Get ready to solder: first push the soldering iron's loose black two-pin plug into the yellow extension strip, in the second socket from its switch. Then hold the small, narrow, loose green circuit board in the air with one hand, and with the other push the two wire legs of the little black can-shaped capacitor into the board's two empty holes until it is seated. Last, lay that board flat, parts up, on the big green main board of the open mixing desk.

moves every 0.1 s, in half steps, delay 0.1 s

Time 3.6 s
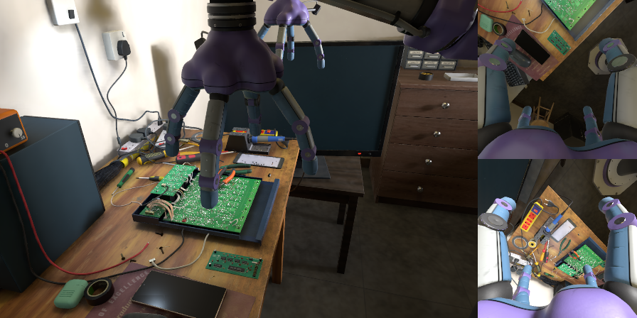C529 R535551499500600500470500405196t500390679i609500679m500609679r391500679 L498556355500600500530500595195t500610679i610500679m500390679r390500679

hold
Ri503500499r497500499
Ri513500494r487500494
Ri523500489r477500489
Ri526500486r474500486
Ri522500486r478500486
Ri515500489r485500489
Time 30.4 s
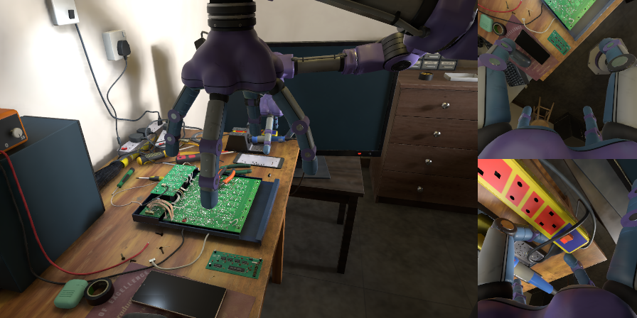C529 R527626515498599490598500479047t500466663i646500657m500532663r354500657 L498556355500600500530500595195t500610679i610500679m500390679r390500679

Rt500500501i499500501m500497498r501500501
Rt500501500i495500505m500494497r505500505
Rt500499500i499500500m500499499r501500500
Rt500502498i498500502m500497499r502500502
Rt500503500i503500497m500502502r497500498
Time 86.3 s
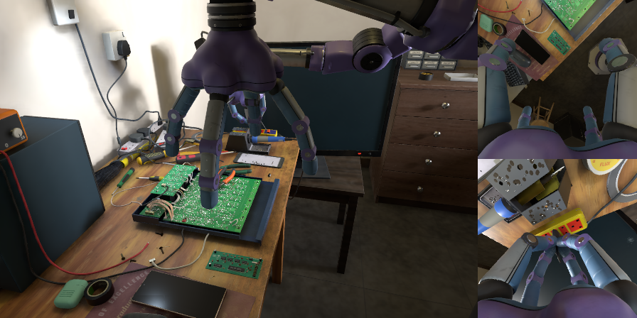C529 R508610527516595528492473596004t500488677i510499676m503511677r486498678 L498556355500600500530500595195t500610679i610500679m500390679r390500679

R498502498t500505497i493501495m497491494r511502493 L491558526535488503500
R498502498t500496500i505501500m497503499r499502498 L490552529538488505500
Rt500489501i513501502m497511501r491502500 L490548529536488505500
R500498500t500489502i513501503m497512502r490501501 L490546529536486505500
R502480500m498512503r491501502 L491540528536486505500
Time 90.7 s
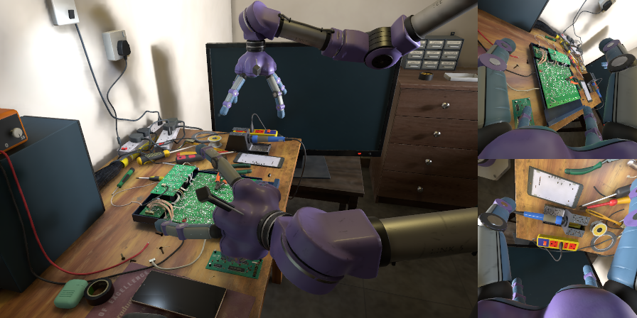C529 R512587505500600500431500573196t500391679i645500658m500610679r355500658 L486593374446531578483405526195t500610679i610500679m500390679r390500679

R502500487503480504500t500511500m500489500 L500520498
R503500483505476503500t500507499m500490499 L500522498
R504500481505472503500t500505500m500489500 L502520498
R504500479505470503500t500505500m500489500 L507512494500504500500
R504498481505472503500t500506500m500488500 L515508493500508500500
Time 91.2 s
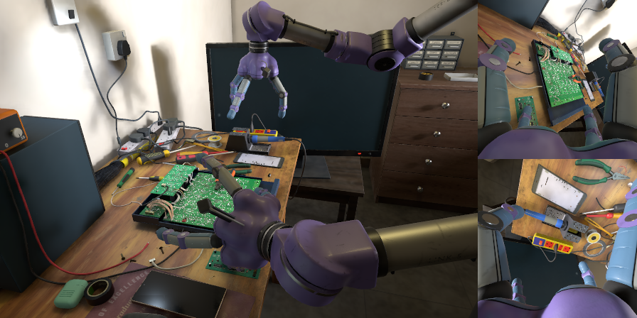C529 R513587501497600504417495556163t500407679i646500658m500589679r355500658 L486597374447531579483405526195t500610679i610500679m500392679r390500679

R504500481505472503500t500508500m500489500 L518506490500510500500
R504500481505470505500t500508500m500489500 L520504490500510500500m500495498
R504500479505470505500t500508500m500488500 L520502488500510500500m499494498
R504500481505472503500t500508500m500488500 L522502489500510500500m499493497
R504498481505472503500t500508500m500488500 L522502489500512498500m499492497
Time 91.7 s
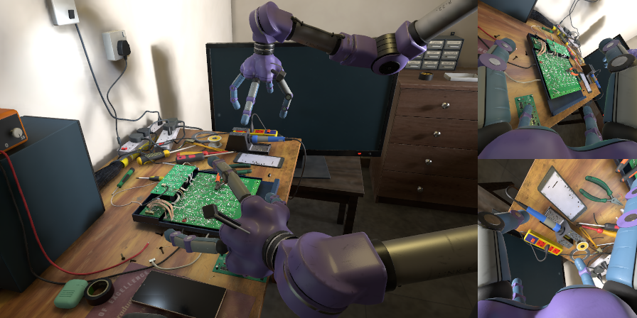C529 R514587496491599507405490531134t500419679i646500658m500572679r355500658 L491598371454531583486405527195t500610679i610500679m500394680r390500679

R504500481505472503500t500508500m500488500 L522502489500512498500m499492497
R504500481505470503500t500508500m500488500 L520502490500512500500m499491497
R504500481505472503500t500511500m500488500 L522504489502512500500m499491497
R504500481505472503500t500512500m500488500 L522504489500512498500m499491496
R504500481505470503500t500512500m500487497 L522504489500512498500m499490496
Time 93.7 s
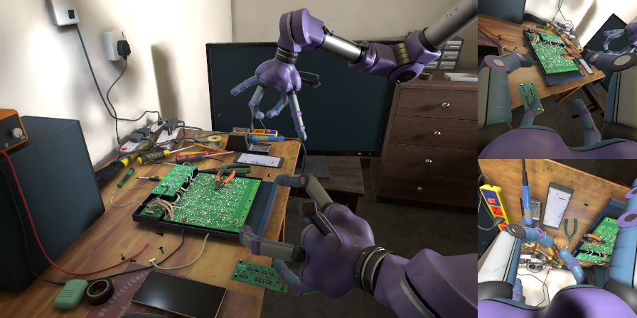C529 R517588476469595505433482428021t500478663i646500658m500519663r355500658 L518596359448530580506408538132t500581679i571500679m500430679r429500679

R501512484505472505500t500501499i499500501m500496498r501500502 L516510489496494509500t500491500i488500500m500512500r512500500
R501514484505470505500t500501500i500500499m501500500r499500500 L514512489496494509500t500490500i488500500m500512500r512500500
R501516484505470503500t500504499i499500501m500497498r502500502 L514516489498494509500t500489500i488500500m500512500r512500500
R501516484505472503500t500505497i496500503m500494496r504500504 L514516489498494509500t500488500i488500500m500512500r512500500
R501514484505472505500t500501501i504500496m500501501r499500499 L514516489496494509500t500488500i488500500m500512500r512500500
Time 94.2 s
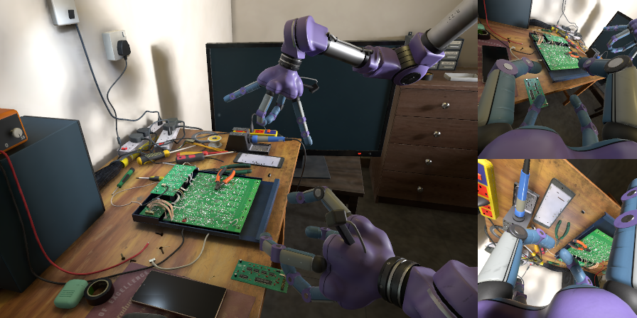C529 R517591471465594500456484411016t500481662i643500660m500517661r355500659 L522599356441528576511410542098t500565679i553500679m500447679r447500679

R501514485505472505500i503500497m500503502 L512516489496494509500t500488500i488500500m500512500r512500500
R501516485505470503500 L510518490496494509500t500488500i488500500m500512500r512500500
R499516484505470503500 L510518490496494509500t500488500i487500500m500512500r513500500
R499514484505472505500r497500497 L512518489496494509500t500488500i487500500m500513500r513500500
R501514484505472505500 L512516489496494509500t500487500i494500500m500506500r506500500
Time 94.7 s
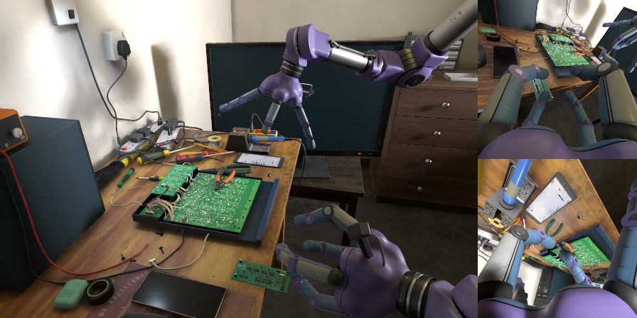C529 R517595466462592495483488402017t500481663i646500658m500518662r356500660 L525603353435526571517413547061t500546679i535500679m500465679r465500679

R501514484505472503500 L512518489498492509500t500487500i494500500m500506500r506500500
R501516485505472503500 L512518489498492509500t500487500
R501516485505470505500 L512518489496494509500t500494497i487500495m500512495r513500495
R501514484505470505500 L512516489496494509500t500496499i498500499m500502499r502500499
R499514484505472503500r496500496 L512518489496494509500t500498500
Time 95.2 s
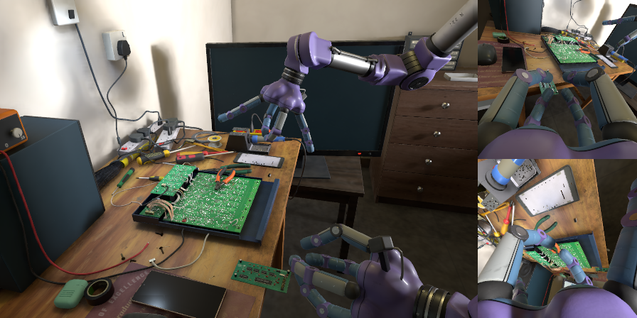C529 R517599462461591489511493401018t500481663i646500658m500518662r357500660 L528608350429523566521416551032t500528678i523500677m500477677r477500677

R499516486505474503500 L512518487496494509500
R500518488505478503500 L510518488496494509500
R500520492503484504500 L512518489496494509500m500499501
R501518496502490502500 L511518492496494511500
R502514500502492500500 L509518492498492511500
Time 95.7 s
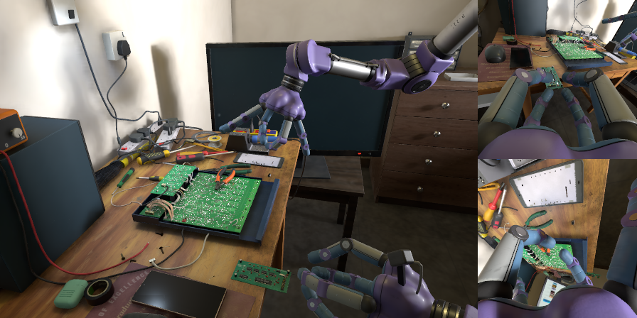C529 R517604459461591484531497405018t500481663i646500658m500518662r357500660 L531612347423519562525420555033t500526679i526500678m500474679r474500678

R500512498500494500500 L507520493498492509500
R500514500500496502500 L505518495495494507500
R500516500500496502500 L502518498495496507500
R500518500500494500500 L500516498497496505500
R500518500500496500500 L498514498499496504500
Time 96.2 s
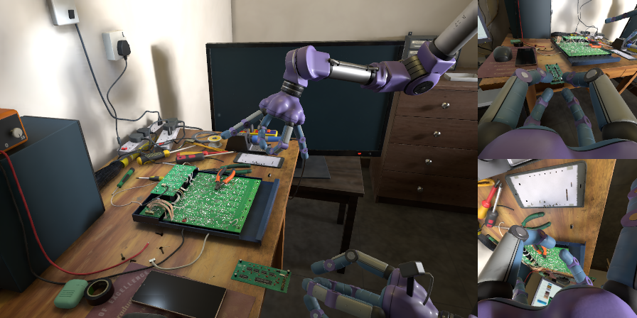C529 R517608458461591483536498407018t500481663i646500658m500518662r357500660 L532617345419515557528424559033t500526679i526500678m500473679r474500678

R500518500502496502500 L498516500499496504500
R500518500502494502500 L496516503497496507500
R500518500 L494516501497496507500
R500518500500496500500 L494516501497496505500
R500518500500494500500 L494518501497496505500
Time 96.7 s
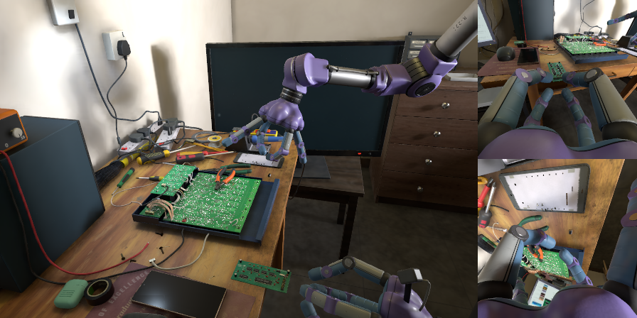C529 R517613458462591482540499408018t500481663i646500658m500518662r357500660 L530621345416511554530427561033t500526679i526500678m500473679r474500678

R500518500500494502500 L495518503497496505500
R500520500502496502500 L495518503499496504500
R502516500 L496512503499496504500
R500506500500498500500 L498506500
hold
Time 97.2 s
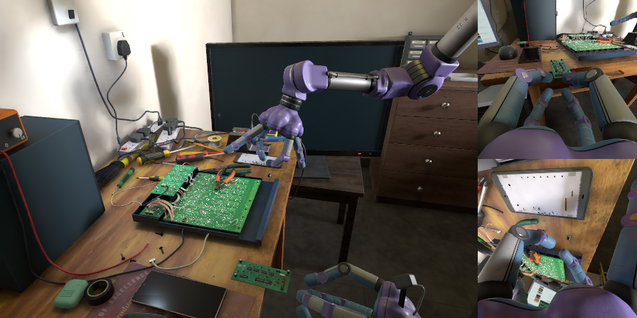C529 R517617458462591482544500410018t500481663i646500658m500518662r357500660 L529625346414509551531430564033t500526679i526500678m500473679r474500678

hold
hold
R498500500500506500500 L487504515
R498500500500514500500 L475508528500500502500
R498502500500518500500 L468506533
R498502498500518500500 L471506530502500502500
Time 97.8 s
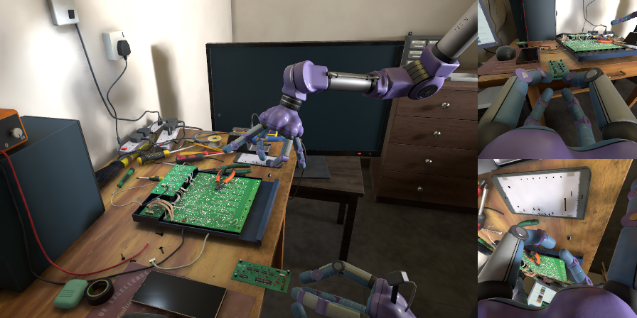C529 R517617459461591483540500408018t500481663i646500658m500518662r357500660 L526626348414508551531430564033t500526679i526500678m500473679r474500678

R498502498500518500500 L470504524
R496502501500518500500 L473504520
R498502500500516500500 L475500517
R498502498500516500500 L477500515t500496501i496500501m500505500r504500501
R498502498502518500500 L483500508
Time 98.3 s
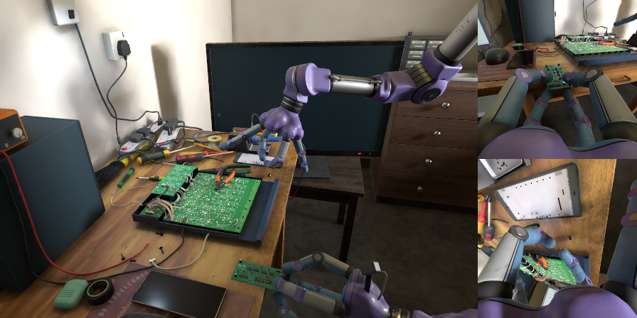C529 R516618459459591489524499403018t500481663i646500658m500518662r357500660 L519627355414506551532429563033t500526679i526500678m500473679r474500678

R496502501500518500500 Lt500495500i495500500m500506500r505500500
R498502500500518500500 Lt500494499i494500499m500506499r506500499
R498502500500518500500 Lt500494500i494500500m500506500r506500500
R498502498500518502500 Lt500495500i495500500m500506500r505500500
R496502499502518500500 Lt500495500i495500500m500505500r505500500
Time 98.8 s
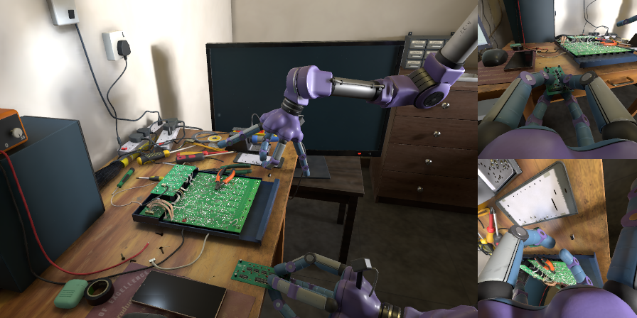C529 R515618459458591496508499400018t500481663i646500658m500518662r357500660 L517627356414507551532429563017t500518679i519500679m500481679r481500679

R498502500502518500500 Lt500494500i494500500m500506500r506500500
R498502498500516500500 Lt500495500i499500500m500506500r506500500
R498502500500516500500 Lt500498500i497500499m500502499r502500499
R496502499500518500500 Lt500490493i483499490m501517489r516501490
R496502499500518500500 L500500500t500481487i472499481m501528479r527501480
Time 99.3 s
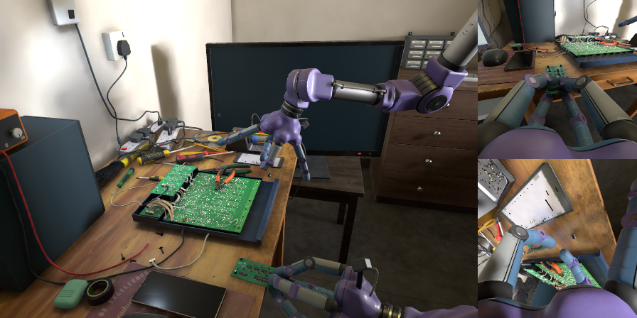C529 R515619459458591503491500400018t500481663i646500658m500518662r357500660 L517627356414507551532429563007t500513680i515501680m499486681r486499680

R496502501502518500500 L500498500t500481486i472499480m501529479r528501480
R498502500502518500500 L500488500i473498481
R498502498500518500500 L502476500i473497481
R498502498500518500500 L502468500t500481488m501529479r527501481
R496502499500518500500 L501462496t500480487i472497480
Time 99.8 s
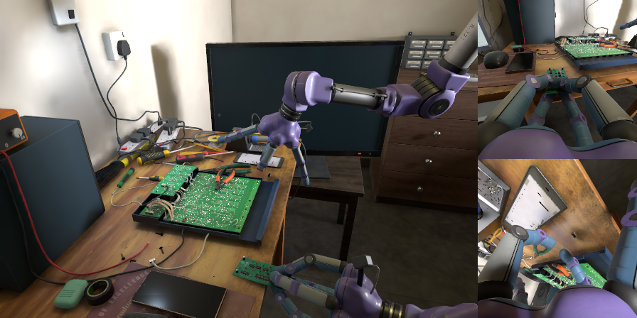C529 R514619459459591511474500403018t500481663i646500658m500518662r357500660 L517624356414507551532429563002t500511677i512502678m500489678r489499677

R496500499500516500500 L506456491m500530478r528502480
R498502500502516500500 L511450485t500479486i471497479m500531477r529502479
R498502500502518500500 L513452485i470496478m500531476
R496502499500518502500 L509458486t500478485m500532476r530502478
R496502499500518502500 L505476493i469496477m500533475r531502477
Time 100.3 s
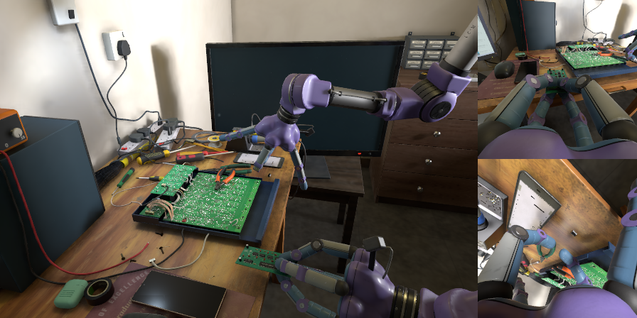C529 R513620459462591517459500409018t500481663i646500658m500518662r357500660 L519612353414507551531429563002t500511677i511502678m500489678r489499677

R498502498500518500500 Lt500477484i469496476m501533474
R496500501500516500500 Li468496476m501534474r532503476
R496502501500514500500 Lt500476483i467496475m500535473r532503475
Li467496474m500535472r533503475
Lt500476482i466496473m501536471r534503474
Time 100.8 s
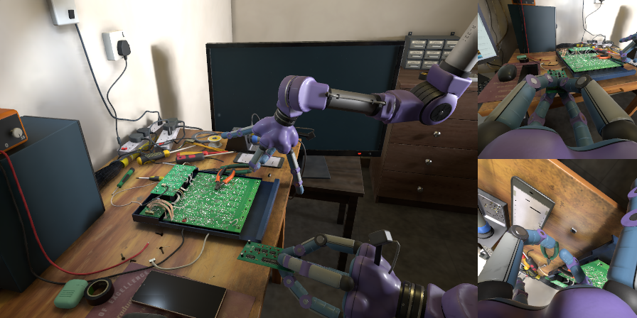C529 R512620460464591523445499416018t500481663i646500658m500518662r357500660 L520610352414507551532429563002t500511677i511502677m500489678r489499677

Lt500475482r534503473
Li465495473m501537470
hold
R504500499500492500500
R506500499500484500500
R508500498500476500500
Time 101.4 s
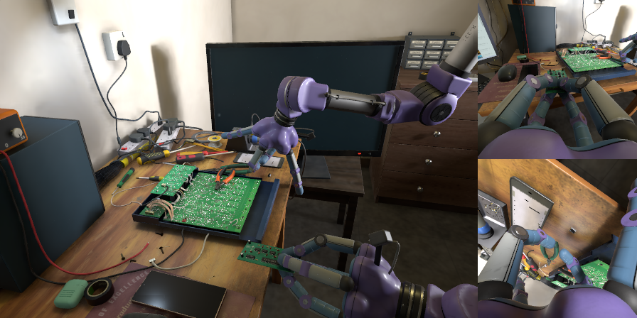C529 R512620459464591522447500415018t500481663i646500658m500518662r357500660 L520610352414507551532429563002t500510677i511502678m499489678r489499677

R507500496500470498500
R509500496500470498500
R508500498500470500500
R510500498500468500500
R510500498500468500500
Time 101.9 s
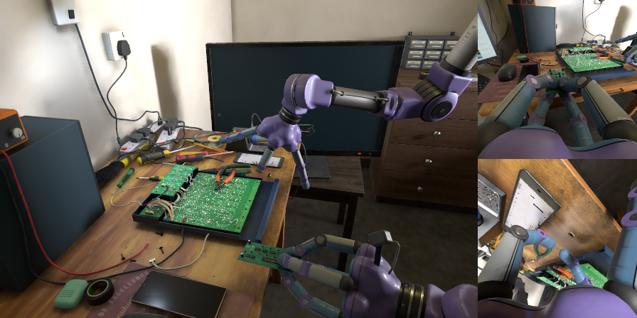C529 R514620458460591513470500405018t500481663i646500658m500518662r357500660 L520610352414507551532429563002t500510677i511502678m499489678r489499677

R507500496498470500500
R507500496498470498500 Li466494473r534504474
R508500498500470498500
R508500498500470500500
R510502498500470500500
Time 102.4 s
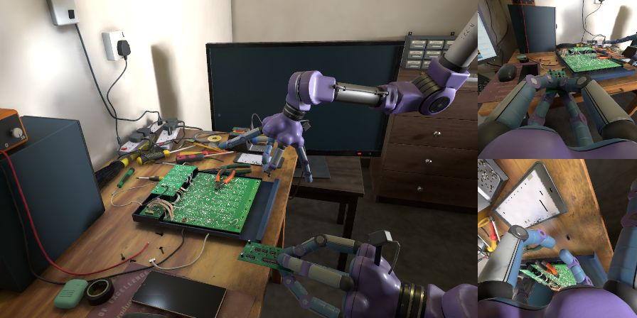C529 R516620457459591501499501400018t500481663i646500658m500518662r357500660 L520610352414507551532429563002t500510677i511501678m499489678r489499677

R509502496500468498500
R507500496498468500500
R508500498498470500500
R508500498500470498500
R505502497500472498500 Li466493473r534505474
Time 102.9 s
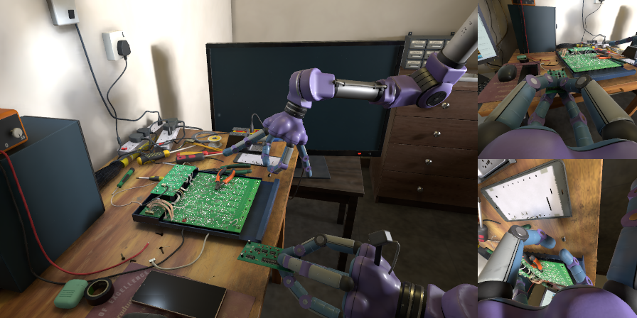C529 R519621456460591489528501404018t500481663i646500658m500518662r357500660 L520609352414507551532429563002t500510677i511501678m499489678r489499677

R504506499500476500500
R504514501498482500500
R502518500498486498500
R500520500500490500500
R500520500
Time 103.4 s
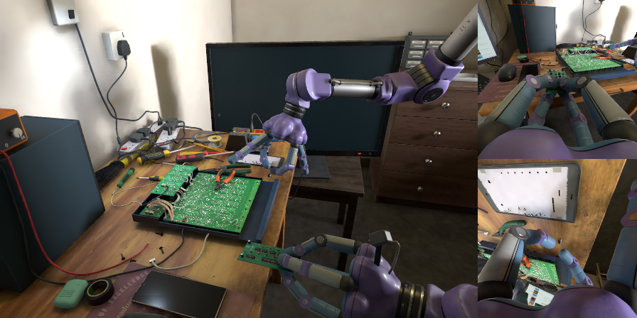C529 R520623455464591481547500412018t500481663i646500658m500518662r357500660 L520610352414507551532429563002t500510677i511501677m499489678r489500677

R500518500500498500500
R500510500
hold
Li466492473r534506474
Rt500506499m500495500r497500498
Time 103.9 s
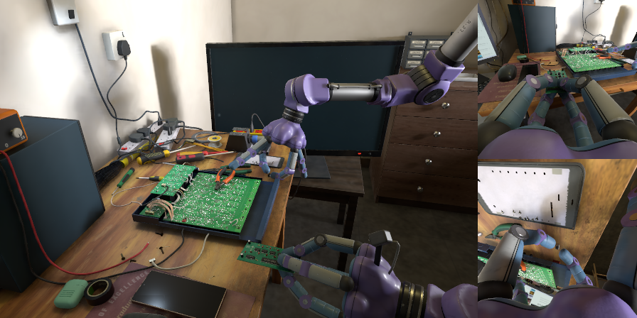C529 R520627455464591480549500413018t500481663i646500658m500518662r357500660 L520609352414507551532429563002t500510677i511501677m499489678r489500677

hold
Rt500505500m500495500
Rt500505500m500495500
Rt500505500m500495500 Lt499474481m501537469
Rt500500499m500499499
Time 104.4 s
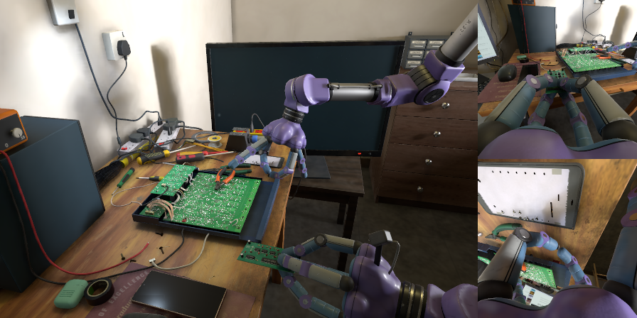C529 R520627455464591480549500413006t500488663i646500658m500513663r354500658 L520610352414507551532429563002t500510677i511501677m499489678r489500677

Rt500503498i498500502m500495496r502500502
Rt500503498i492500506m500494496r508500506
hold
Ri492500506r508500506
Ri492500506r508500506 Lt499474481i466491473r533507474
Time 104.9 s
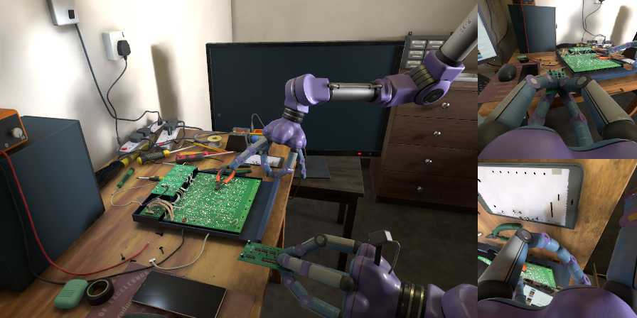C529 R520626455464591480549500413001t500490663i639500663m500511663r361500663 L520609352414507551532429563002t500510677i511501677m499489677r489500677

Ri492500505r508500505
Ri492500505r508500505
Ri492500505r508500505
hold
Ri494500504r505500503 L500498500
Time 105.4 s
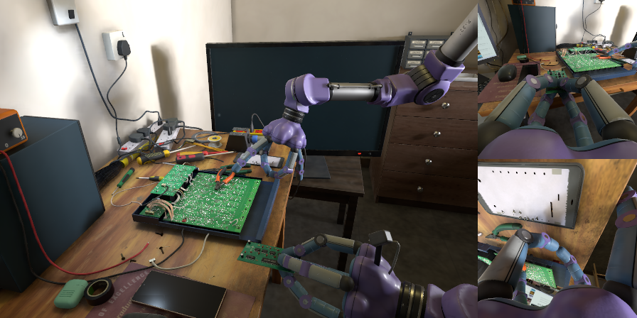C529 R520626455464591480549500413001t500490663i628500670m500510663r372500670 L520609352414507551532429563002t500510677i511501677m499489677r489500677

R500496500i495500503r505500503 L500488502500502500500
R500492500 L501478504500506500500
R500486500 L501474504500506502500
R500482500 L501474504502506502500
R502476500 L501472504502506502500
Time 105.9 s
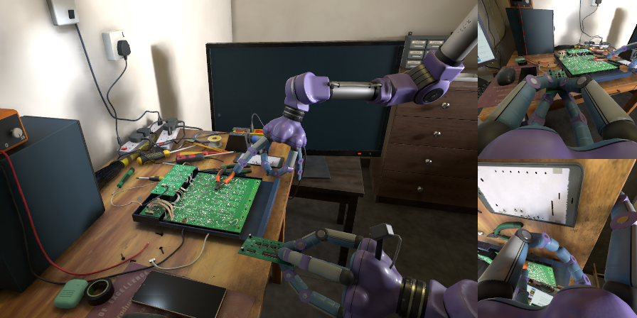C529 R520625455464591480549500413001t500490663i622500674m500510663r378500674 L520606353416506553534429562002t500510677i511501677m499489677r489500677

R504472497 L501472504502508502500
R504468497 L501474504502508502500
R504464499 L501474504500506502500
R504458501 L501474504500506502500t499474481i466490473r533508474
R503456495498502498500 L501472504502506502500
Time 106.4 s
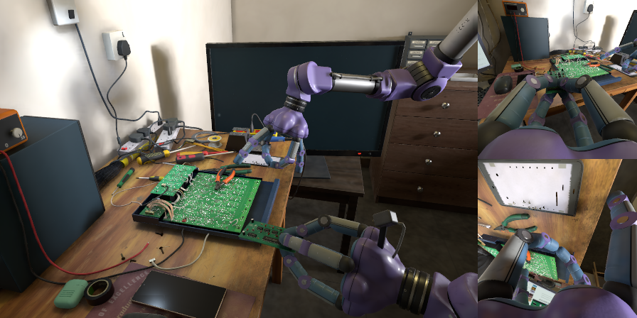C529 R521617455464591480549500413001t500490663i621500674m500510663r379500674 L520598354419505558538429559002t500510677i511501677m499489677r489500677

R495456476489510496500 L499472504502506502500
R485458458478520494500 L501474506502506502500
R482462451474524491500 L501474504502506502500
R483466455473524489500 L501474504502508502500
R481470459475522487500 L501476506500508502500
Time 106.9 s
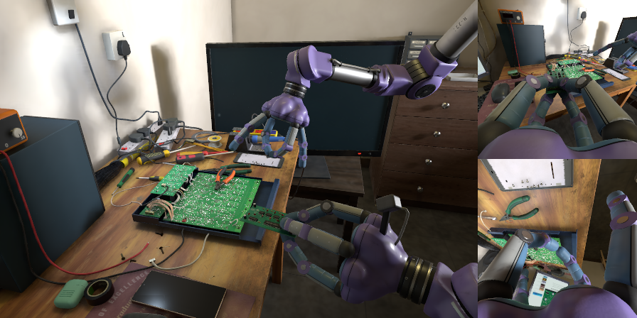C529 R519605447465590473537487408001t500490663i621500674m500510663r379500674 L520591356422503562542428556002t500510677i511501677m499489677r489500677

R482472461474522485500 L501478506502508502500
R482474463476522484500 L499480504502508502500
R485476464476522484500 L499480504502508502500
R485478464476522482500 L501482506502508502500
R483478465476520480500 L501482506502508502500
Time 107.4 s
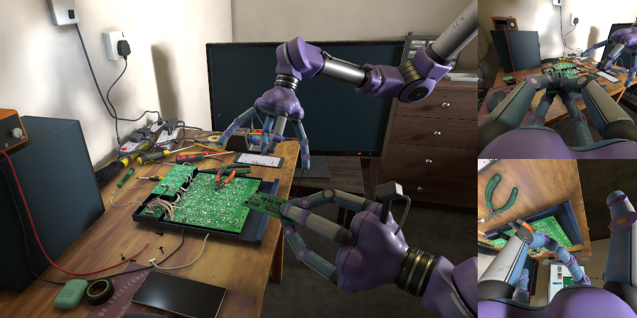C529 R515598436469586460514462409001t500490663i621500674m500510663r379500674 L521585357427501568547428551002t500510677i511501677m499489677r489500677

R483478465478520480500 L501484504502508502500
R485480466480520480500 L501486506500510502500t499474481m502538469r533509475
R487482468479518478500 L501486506502510502500t499474481
R485480466479518478500 L499486506502510502500t499474481
R485480466479518476500 L501488506502508502500t499474481i467489474
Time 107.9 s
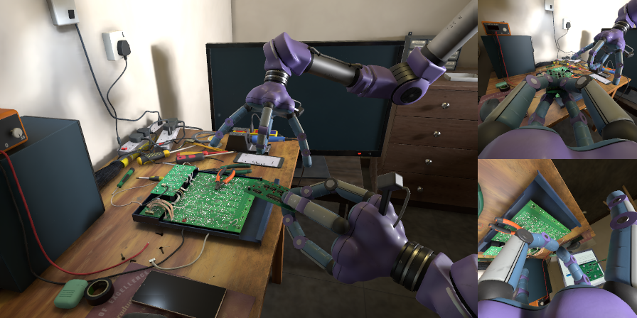C529 R511592427477582447488444418001t500490663i621500674m500510663r379500674 L521581359432498573551428546002t500510677i511501677m499489677r489500677

R487480466481516475500 L501486506502508502500t499474481
R489480466481516475500 L502488508502510502500t499474481
R489480466481516475500 L499488506502510502500t499474481
R489480467482516473500 Lt499474481
R489480466482514473500 Lt499474481
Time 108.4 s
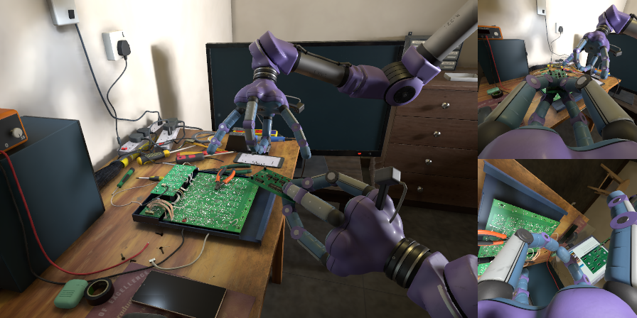C529 R507586417485575435461436434001t500490663i621500674m500510663r379500674 L522577361438496579556428540002t500510677i511501677m499489677r489500677

R490480463482514471500 Lt499474481
R492480463484514471500 Lt499474480
R494478462484514471500 Lt499474480
R494478462484512471500 Lt499474480m503538469
R496480462485512468500 Lt499474481
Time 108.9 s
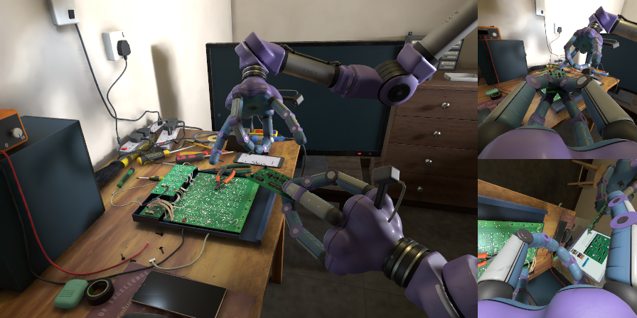C529 R505581407495566425436440451001t500490663i621500674m500510663r379500674 L522577361439496579556428540001t500510677i511501677m499489677r489500677

R496480460487512468500 Lt498474481
R498482460487510468500 Lt498474480r533510475
R502482459487510468500 Lt498474480
R504482458489510466500 Lt498474480
R505484456489510466500 Lt498474480i467488474
